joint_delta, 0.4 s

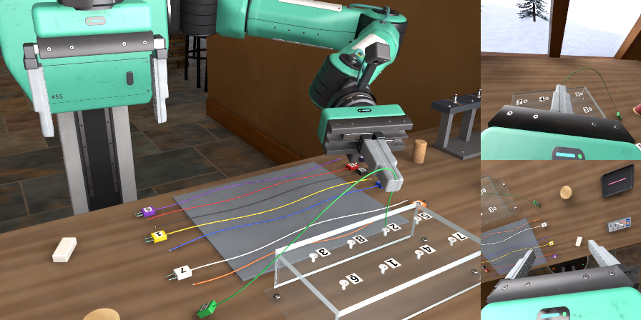R joints 107 17 -90 80 -75 97 -115, 621 -22 225, 0 0 -100, 0 -100 0, 110. L joints 75 62 -81 111 17 -39 70, 729 290 142, 93 -20 -30, -21 -98 0, 0. Torso joints 512. Camera 1134 -60 402, -85 33 -42, 36 93 0

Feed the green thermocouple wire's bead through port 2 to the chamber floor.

L495498501497495503502501
